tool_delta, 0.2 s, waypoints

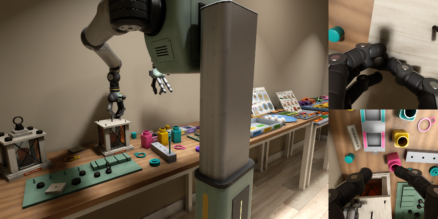R -41 103 1161, 0 100 -1, 61 -1 -79, 29, tips 0 -24 145, 23 103 129, 0 23 146, -23 101 131. L -302 238 1118, 0 100 0, -69 0 -72, 17, tips 0 14 143, 23 -5 143, 0 -21 147, -23 -7 143. Base. Camera 426, 0 18 98, 100 2 0

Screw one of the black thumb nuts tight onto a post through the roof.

R501500500500500500501t500499500i500499500m500500500r500503497 L500497501501499556485t500490496i500498501m500516495r500498501 B500500500
